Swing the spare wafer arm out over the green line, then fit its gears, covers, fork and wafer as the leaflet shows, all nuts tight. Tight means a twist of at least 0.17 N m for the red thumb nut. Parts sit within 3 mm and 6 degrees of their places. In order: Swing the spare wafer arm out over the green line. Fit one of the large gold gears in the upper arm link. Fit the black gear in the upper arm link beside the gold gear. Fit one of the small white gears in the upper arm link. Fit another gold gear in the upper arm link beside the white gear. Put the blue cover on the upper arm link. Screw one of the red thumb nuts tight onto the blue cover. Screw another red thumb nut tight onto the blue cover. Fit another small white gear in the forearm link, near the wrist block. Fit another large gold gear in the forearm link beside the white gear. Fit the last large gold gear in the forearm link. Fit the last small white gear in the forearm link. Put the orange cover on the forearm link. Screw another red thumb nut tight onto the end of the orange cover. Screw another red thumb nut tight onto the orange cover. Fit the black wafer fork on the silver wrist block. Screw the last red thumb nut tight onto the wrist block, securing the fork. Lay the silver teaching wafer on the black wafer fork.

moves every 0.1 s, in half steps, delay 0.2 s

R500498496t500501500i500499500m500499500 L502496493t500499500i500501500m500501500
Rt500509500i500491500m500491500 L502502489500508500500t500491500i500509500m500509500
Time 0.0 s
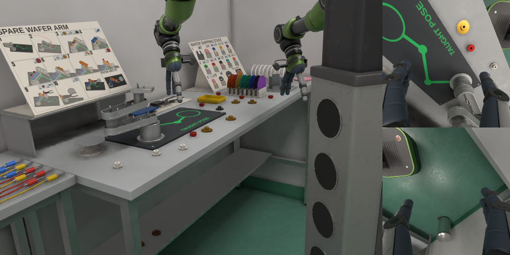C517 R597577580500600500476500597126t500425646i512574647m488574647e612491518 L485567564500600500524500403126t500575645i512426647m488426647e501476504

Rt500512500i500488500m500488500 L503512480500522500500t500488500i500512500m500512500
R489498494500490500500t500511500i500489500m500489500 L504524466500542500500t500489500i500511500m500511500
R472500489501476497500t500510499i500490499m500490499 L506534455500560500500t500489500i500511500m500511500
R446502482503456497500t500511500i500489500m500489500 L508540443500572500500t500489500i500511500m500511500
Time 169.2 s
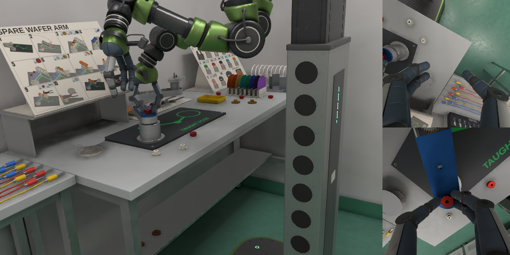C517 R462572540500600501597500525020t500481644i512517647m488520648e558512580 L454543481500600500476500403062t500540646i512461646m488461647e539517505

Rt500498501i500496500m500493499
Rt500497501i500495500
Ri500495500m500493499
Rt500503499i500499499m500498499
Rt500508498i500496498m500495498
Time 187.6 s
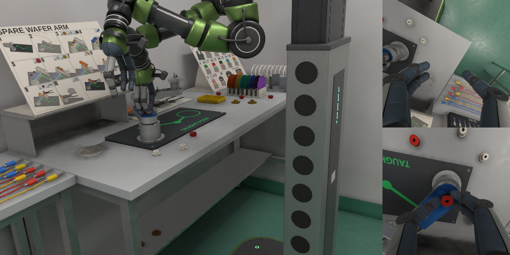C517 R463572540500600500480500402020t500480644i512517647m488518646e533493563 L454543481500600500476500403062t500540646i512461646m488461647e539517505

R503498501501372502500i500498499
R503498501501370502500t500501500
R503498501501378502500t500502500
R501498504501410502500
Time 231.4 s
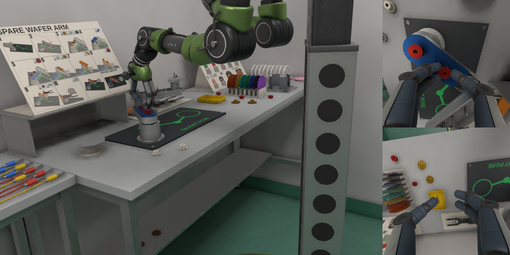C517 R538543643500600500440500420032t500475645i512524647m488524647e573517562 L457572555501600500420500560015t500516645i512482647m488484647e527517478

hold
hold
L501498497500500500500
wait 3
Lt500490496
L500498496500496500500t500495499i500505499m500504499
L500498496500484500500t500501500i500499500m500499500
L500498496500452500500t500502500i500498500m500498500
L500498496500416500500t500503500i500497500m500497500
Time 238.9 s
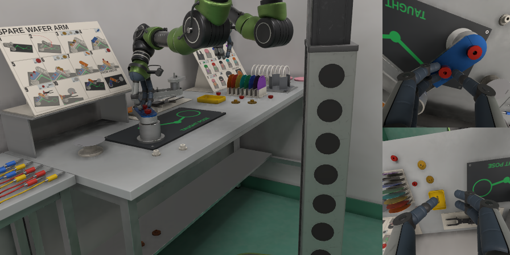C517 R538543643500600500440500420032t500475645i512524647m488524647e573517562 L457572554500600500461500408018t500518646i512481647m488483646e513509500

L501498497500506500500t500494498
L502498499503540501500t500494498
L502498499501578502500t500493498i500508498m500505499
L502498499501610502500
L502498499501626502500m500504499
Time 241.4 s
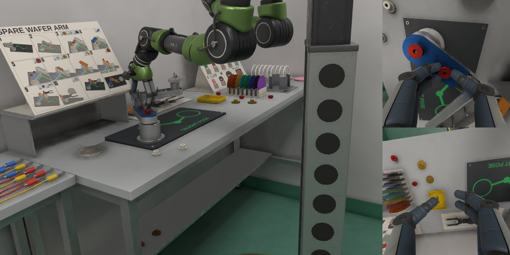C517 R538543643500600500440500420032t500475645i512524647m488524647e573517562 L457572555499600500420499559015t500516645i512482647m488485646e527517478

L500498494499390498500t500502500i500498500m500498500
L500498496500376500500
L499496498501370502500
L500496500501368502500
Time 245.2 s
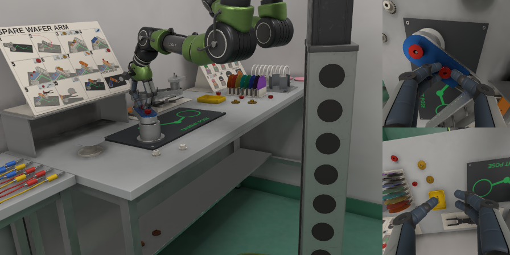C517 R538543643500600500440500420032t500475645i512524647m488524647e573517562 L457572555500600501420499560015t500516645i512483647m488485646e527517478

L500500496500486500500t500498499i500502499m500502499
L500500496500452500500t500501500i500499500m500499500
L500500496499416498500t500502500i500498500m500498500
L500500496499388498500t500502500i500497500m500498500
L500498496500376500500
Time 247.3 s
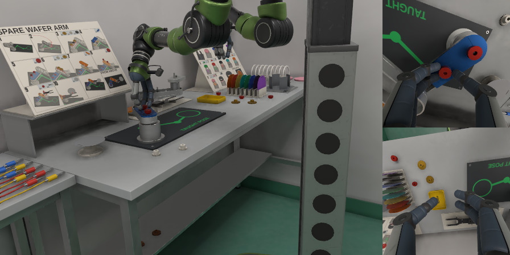C517 R538543643500600500440500420032t500475645i512524647m488524647e573517562 L457572554500600500461500408019t500519645i512482647m488483647e513509500

Lt500497499i500503499m500502499
Lt500493497i500506497m500505498
L501500497501506502500t500490496i500508497m500506497
L501500497501540502500t500493498i500506498m500505498
L502498499501578502500i500506498
L502498499500610500500
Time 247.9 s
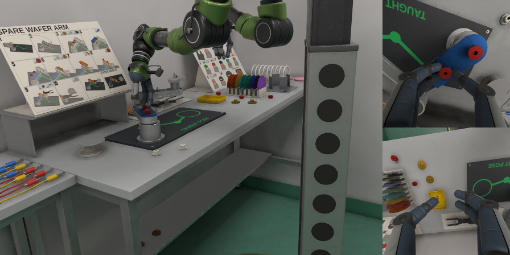C517 R537543643500600500440500420032t500475645i512524647m488524647e573517562 L457572554500600500456500410016t500517645i512483646m488485646e514509499

L501498497500624500500t500492498i500507498
L501498497501630502500t500491497i500508498m500506498
L501498497501632502500t500490496i500509497m500507498
L502498499501634504500
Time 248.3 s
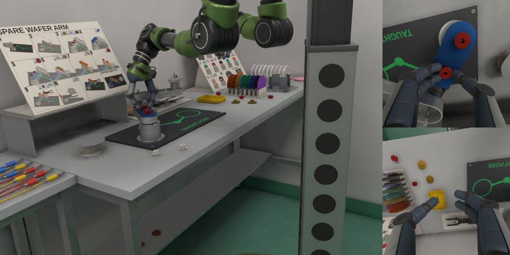C517 R538543642500600499440500420032t500475645i512524647m488524647e573517562 L457572555501600500412501452015t500517645i512483647m488485646e520513491

L502498499501634504500
L502498499501634504500
L499498498501626504500
L499496498501592504500
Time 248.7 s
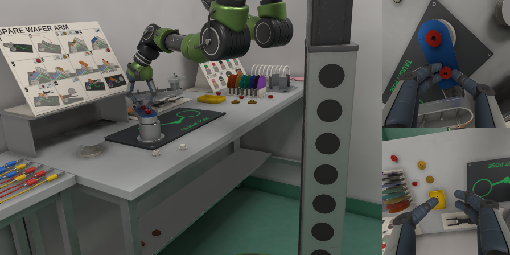C517 R538543643500600499440500420032t500475645i512524647m488524647e573517562 L457572555501600500403501523015t500517645i512484646m488485646e525516482

hold
L497498499503522501500
L497498499503508501500
hold
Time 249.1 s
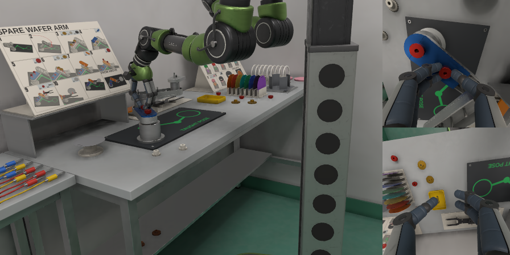C517 R538543643500600500440500420032t500475645i512524647m488524647e573517562 L457572555500600500419500559015t500517645i512484646m488485646e527517478

hold
L501498497500500500500
hold
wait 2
L501498497502496499500t500492498i500507498m500506498
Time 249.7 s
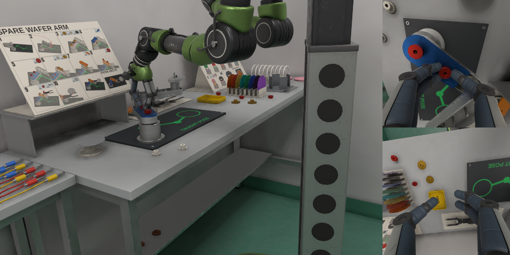C517 R538543643500600500440500420032t500475645i512524647m488524647e573517562 L457572555499600500420500560015t500517645i512484646m488485646e527517478

L500498496502486499500t500497499i500503499m500503499
L500498496502452499500t500501500i500499500m500499500
L500498496502416499500t500502500i500498500m500498500
L500498496500390500500i500498500m500498500
L499498496500376500500i500498500
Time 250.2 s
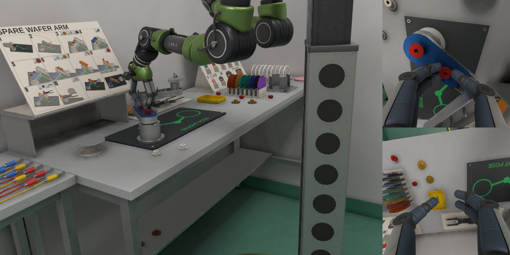C517 R538543642500600500440500420032t500475645i512524647m488524647e573517562 L457572555500600500413500549018t500519645i512483647m488484647e527517479

L499498498501372502500t500500499
L499498498501370502500
L499496498501370502500
L500496500500370500500
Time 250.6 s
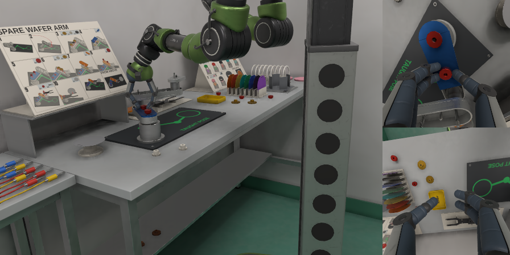C517 R537543642500600500440500420032t500475645i512524647m488524647e573517562 L457572555501600501401501486021t500520645i512481647m488482647e523515487

L502496499500370500500t500499500
L501498497497376499500
L500498496497408499500
hold
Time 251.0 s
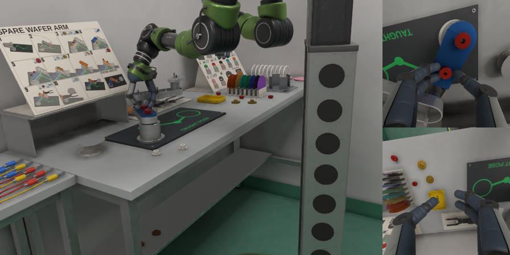C517 R538543643500600500440500420032t500475645i512524647m488524647e573517562 L457572555500600502434501425021t500520644i512481647m488482647e516511496

L503496497
hold
L503498497500498500500
Lt500499500
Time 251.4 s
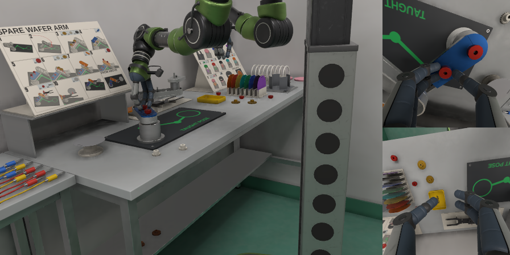C517 R537543643500600500440500420032t500475645i512524647m488524647e573517562 L457572554500600500461500408021t500519645i512481647m488482647e514509500

hold
Lt500498501i500504500m500505500
Lt500502501i500505500
Li500505500m500505500
Lt500498499i500502499m500502499
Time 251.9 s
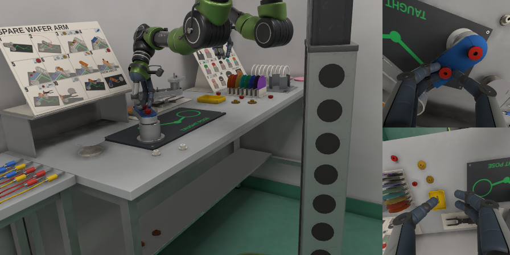C517 R538543643500600500440500420032t500475645i512524647m488524647e573517562 L457572554500600500461500408019t500519645i512482647m488483647e514509500

Lt500493498i500504498m500505498
Lt500489496i500507497m500507497
L501498497500506500500i500508497m500508497
L501498497500540500500t500490497i500509497m500509497
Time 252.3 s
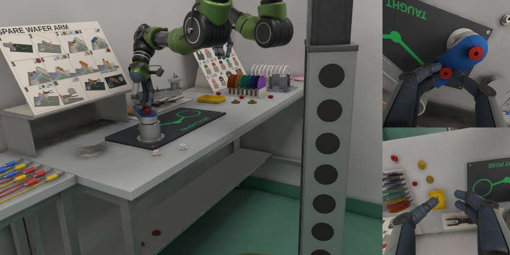C517 R538543643500600500440500420032t500475645i512524647m488524647e573517562 L457572554500600500461500408016t500518645i512483646m488485647e514509500

L500498500500580500500
L499498498500610500500
L501498497501626502500
L501498497501630502500
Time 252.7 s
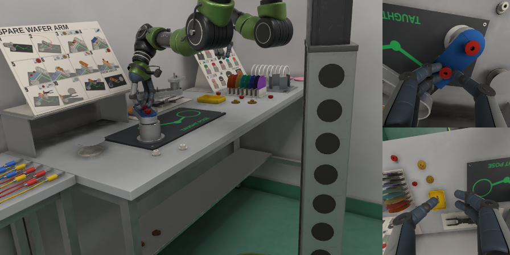C517 R537543643500600499440500420032t500475645i512524647m488524647e573517562 L457572555501600501434501425015t500518645i512484646m488486646e517511496

L501498497501632502500
L499498498501632502500
L499498498501632504500
L499498498501632504500
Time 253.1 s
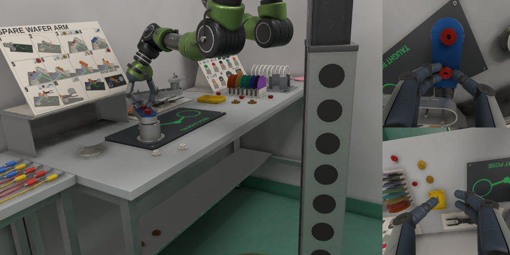C517 R538543643500600499440500420032t500475645i512524647m488524647e573517562 L457572555502600500401502487015t500518645i512484646m488486647e523515486

L499498496501626504500
L499498496503592503500
L497498497503554503500
hold
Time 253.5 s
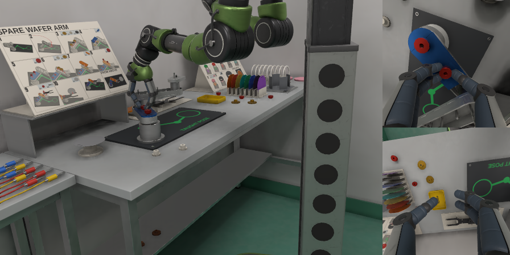C517 R538543643500600499440500420032t500475645i512524647m488524647e573517562 L457572555501600499415501552015t500518645i512484646m488486647e526517479

hold
hold
L499498496
L501500497
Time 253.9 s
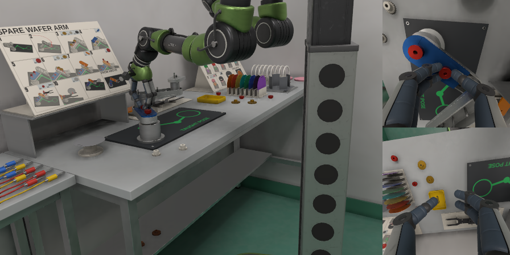C517 R538543643500600500440500420032t500475645i512524647m488524647e573517562 L457572555500600500420500561015t500517645i512484646m488485647e527517478

hold
hold
hold
L501498497500500500500
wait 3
Li500507498
L501498497500494500500t500496499i500504499m500504499
L499498496500484500500t500501500i500500499m500499500
L499498496499452498500t500502500i500499500m500498500
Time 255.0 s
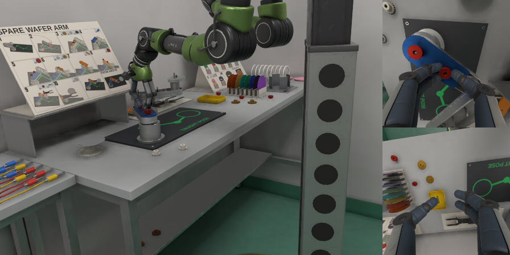C517 R538543643500600500440500420032t500475645i512524647m488524647e573517562 L457572555499600500421499561015t500517645i512484647m488485647e527517478

L499500496501416497500t500503500i500497500m500497500
L500500496501388497500
L501498497500376500500t500501500
L500498500501372502500t500499500
